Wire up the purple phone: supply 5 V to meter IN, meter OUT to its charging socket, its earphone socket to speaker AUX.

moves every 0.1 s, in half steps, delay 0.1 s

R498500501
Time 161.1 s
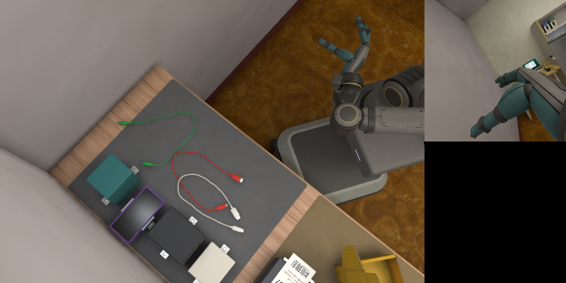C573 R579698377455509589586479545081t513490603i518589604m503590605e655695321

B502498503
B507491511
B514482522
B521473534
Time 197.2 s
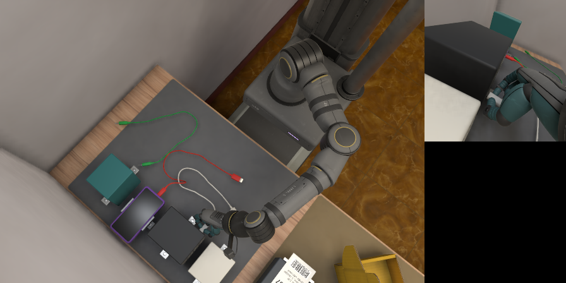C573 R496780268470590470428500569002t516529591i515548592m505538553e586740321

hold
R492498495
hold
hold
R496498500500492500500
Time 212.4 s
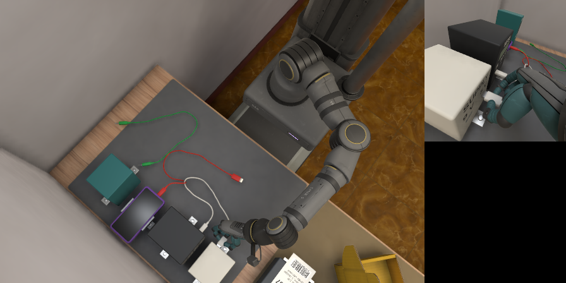C573 R509780260470586459425506566005t515526590i515550592m506538553e594742324

R490500489500512500500
R489500487500512500500
R486500486500510500500
R486500484500508500500
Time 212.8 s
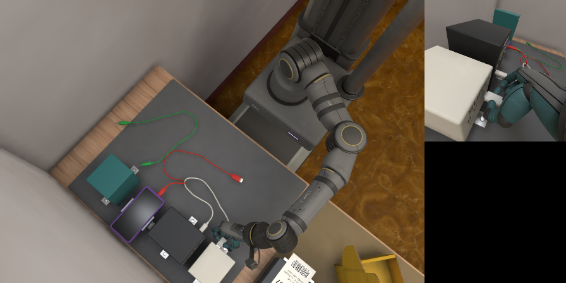C573 R509780259468586461429505570005t514526590i515550592m506538553e591742323

R486500486500508500500
R486500486
hold
Rt507519490
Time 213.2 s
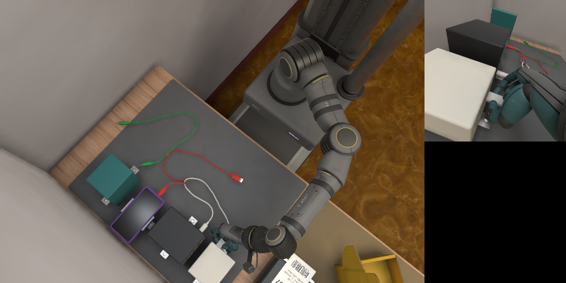C573 R508780257466587463432505573005t512527590i515550592m506538553e587743321

hold
hold
R495500498500492500500
R499500503500486500500
R501498504
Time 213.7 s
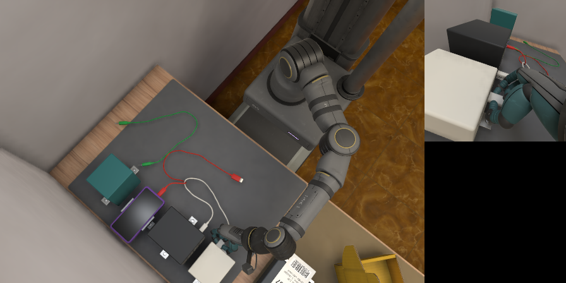C573 R507780257466586463432505573004t512527590i515550592m506538553e587743321

R501498502500492500500
hold
hold
hold
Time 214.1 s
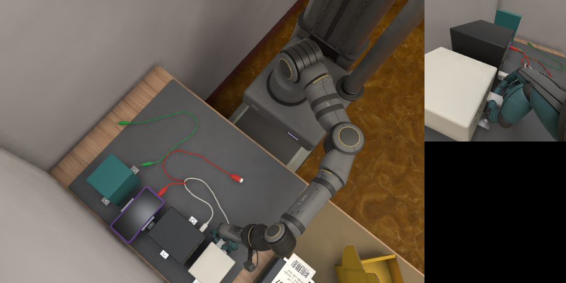C573 R508780258468586461428505569005t513527590i515550592m506538553e590742322

Rt505515493i504484490
Rt501505498i501494497
Rt500499500i500501500
Rt500499500
Rt500498500i500502500
Rt500497500i500502500
Rt499494500i499506499m500500501
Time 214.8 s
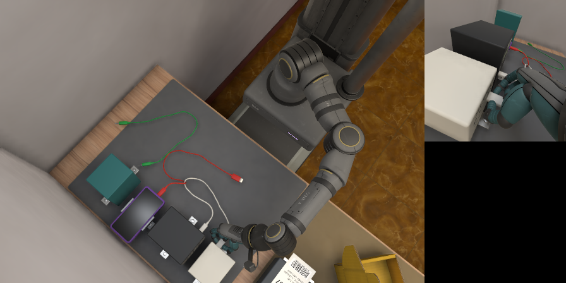C573 R508780257469586461428505569007t514525590i515552593m506538553e590742322

Rt500496500i499507499m500499505
Ri499505499m500498506
Rt501500500i500501499m500499506
Ri500499500m500500505
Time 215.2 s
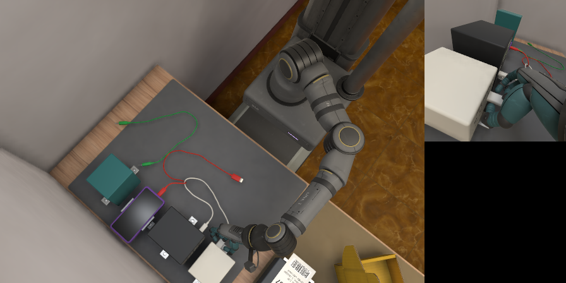C573 R508780257469586461428505569015t513520590i514559592m506536557e590742322

hold
hold
R501494504
R503486507m499501501
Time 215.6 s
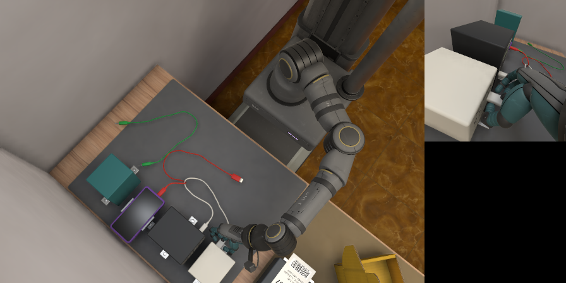C573 R508780257468586461428505569014t514520590i514558592m506536562e590742322

R507476514500496500500e521494509
R510472520501492497500t500498500i500502500e526488512
R511472524503482497500e533482515
R509474524507472495500e537474520
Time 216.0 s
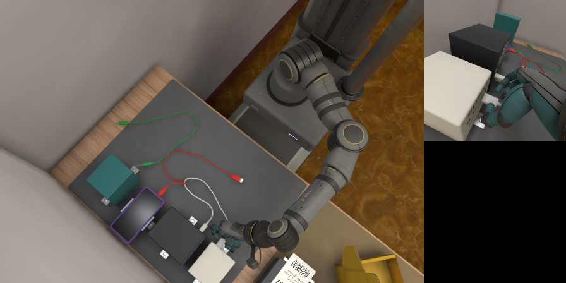C573 R509777259469586460427505568015t514520590i514558592m505537562e592741323

R503484525509458495500
R496490523511448494500m501500500
R487498522513440495500
R484500521515436494500
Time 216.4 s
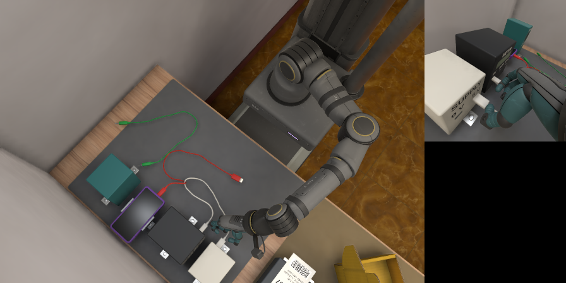C573 R510774263482589459413505550017t514519590i514560592m505537562e598736326

R484502519516434496500
R484502521516432496500e485422516
R486504525515432499500
R486504531513432501500
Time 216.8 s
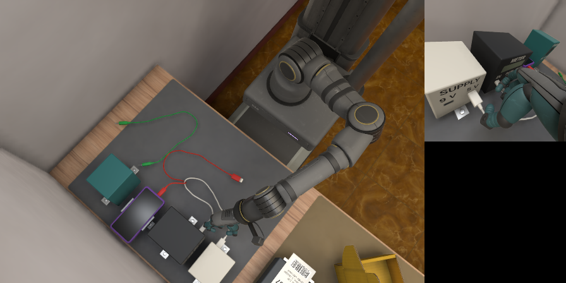C573 R508775266498593463401505516017t514519590i514560592m506537562e598725329

R489504540508432504500
R494504547505432502500
R497506555503430501500e415370564
R499506560501432502500e396376575
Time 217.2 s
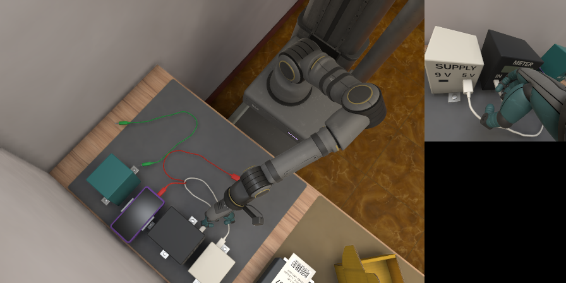C573 R508775271509594468401504484017t514519590i514560592m506537562e591708334

R504506567496434501500e388390584
R508504574491436499500e395412586
R515504586485442495500e413436581
R520506595481446490500
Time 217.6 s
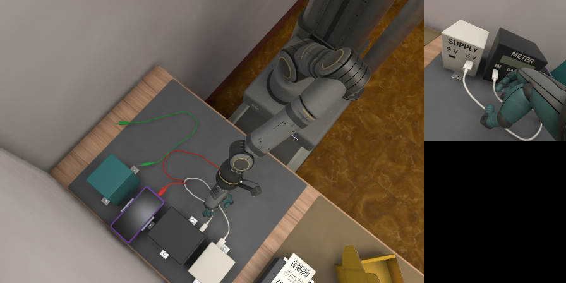C573 R509777283521594472415503447017t514519590i514560592m506537562e575690346

R523512602478450487500
R526518604477452485500
R522526594482452485500
R518532583487452488500
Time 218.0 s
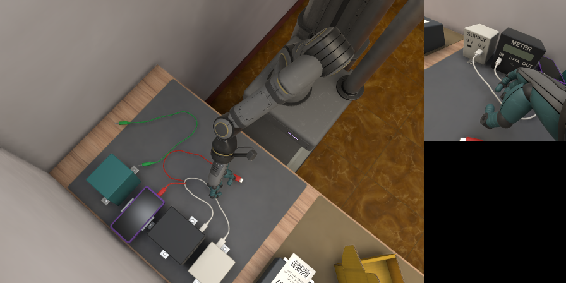C573 R513779299536588469433501426017t514519590i514560592m506537562e565684356

R511536564492454490500
R505534549495460493500
R503524531499472496500
R502512516499484498500
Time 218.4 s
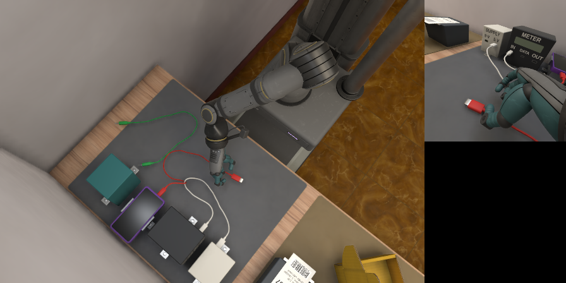C573 R515783308546585474450500413017t514519590i514560592m506537562e558688350

R500504506
hold
hold
hold
hold
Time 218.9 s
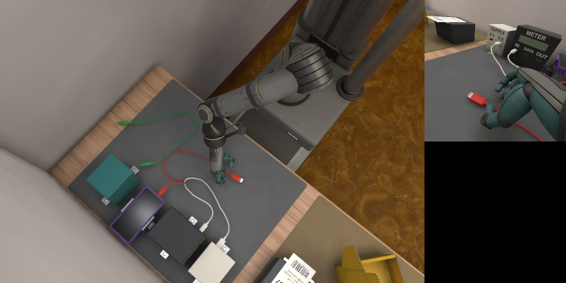C573 R516785310548585477457500410017t514519590i514560592m506537562e555690347

R511504494500504500500
R523510487500506500500
R530518484501508502500e520498497
R532524484
R522524490
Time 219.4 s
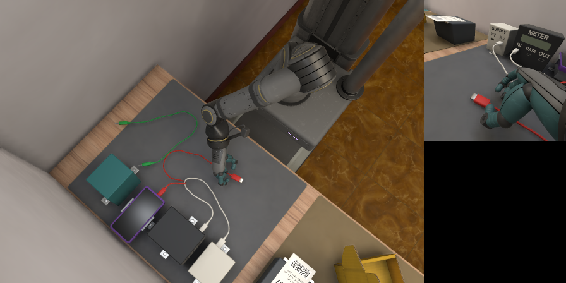C573 R518786309547585476455500411017t514519590i514560592m506537562e557689348

R514524493500502500500t500503500i500497500
R505518496t500505500i500495500
R502516499i501495500
Ri501495500
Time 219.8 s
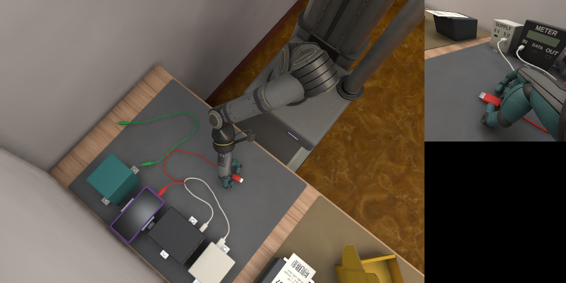C573 R521790307546585475453500412016t514520590i514559592m506537562e558691345

R498506501i501495500
Rt500502500i500495500
Rt500502500i500495500
Rt500504500i500495500
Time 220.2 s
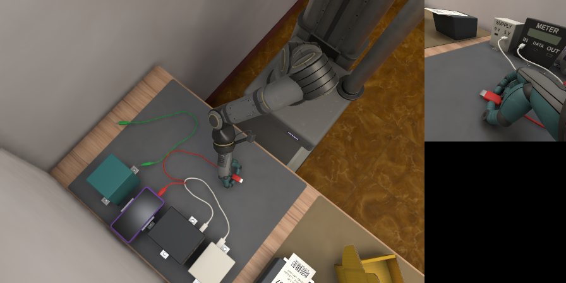C573 R521791307546585475453500412009t515523590i515552592m506537562e558691344

R500504500t499500500i500499500
Rt500505498i501494497m500500499
Rt500511495i502489494m500500497
Rt501515493i503486491
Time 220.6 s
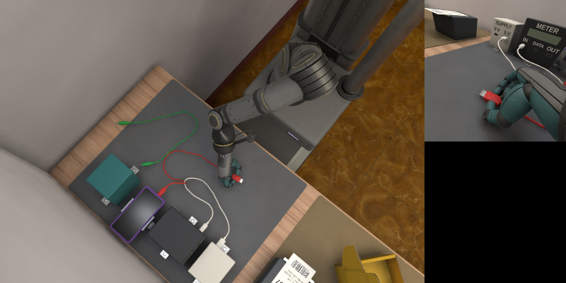C573 R521791307546585475453500412007t515524590i515550592m506537562e558691344

Ri503487492m500500497
R500498500t501515493i503486492m500500497
R498492501
R495478498500506500500m500500497
R490464495500516500500t502513494i503487493
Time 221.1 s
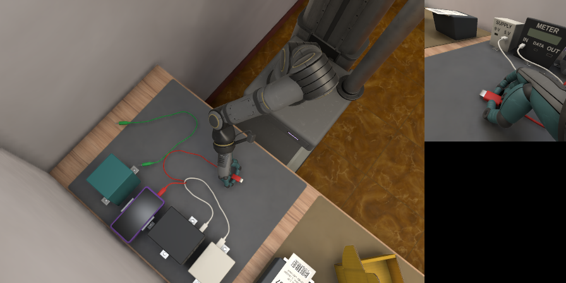C573 R521791307546585475453500412005t515526590i515550591m506537558e558691345

R479452491503526501500t501508496i502491495m500500498
R470446483505534507500t501506497i501493496m500500498
R458448473512540515500m500500498
R448456464520540525500i501493497m500500498
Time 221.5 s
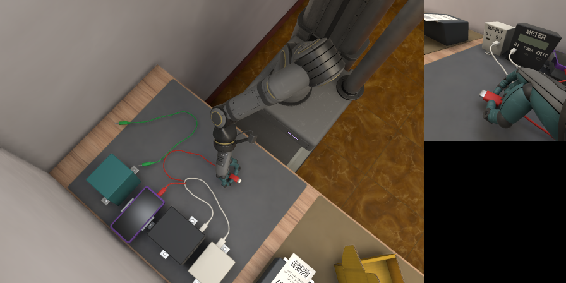C573 R519785306543586471443500418005t515525590i515550592m506537555e561686352

R439466457530540529500m500501498
R433478452536538534500t501508497i502492496e538504492
R433484450536540534500t501510496i502490495e552524451
R435490452532546529500t501511495i502489494e573548415
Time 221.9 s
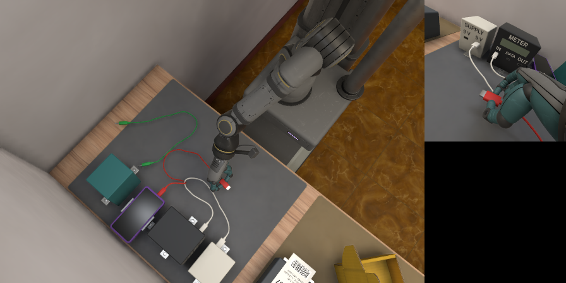C573 R510779300525594477427502432006t515525590i515550592m506538553e565683359

R440490458522554519500t501513494i502488493e591574394
R447492466512564510500t502514493i503487492
R454492474501568504500t502515492i503486491
R464494484491572499500t501511495i502489494
